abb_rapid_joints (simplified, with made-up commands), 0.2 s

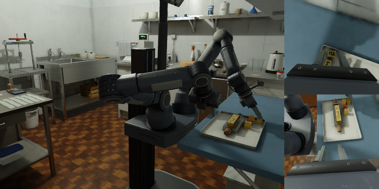R joints 90 50 112 114 149 -81 -58, 327 -233 149, 1 60 -80, 100 -2 0, 39. L joints -1 27 22 121 91 -45 103, 485 145 51, 56 15 -81, 26 -97 0, 44. Torso joints 454. Base. Camera 569 -1057 456, -55 79 -27, 82 57 0
T_ROB_R: MoveAbsJ [90.4,49.9,112.2,113.7,149.0,-81.2,-58.3], v10, fine, tool0;
T_ROB_R: g_MoveTo 39.3;
T_ROB_L: MoveAbsJ [-1.4,27.4,22.4,121.3,91.0,-45.2,102.6], v10, fine, tool0;
T_ROB_L: g_MoveTo 44.2;
Set_torso [453.7];
Set_base [0.0,0.0,0.0];

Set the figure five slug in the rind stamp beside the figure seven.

T_ROB_L: MoveAbsJ [-1.6,28.8,21.7,121.8,88.6,-45.0,105.0], v60, fine, tool0;
T_ROB_L: g_MoveTo 4.2;
Set_base [-0.1,-0.1,0.0];
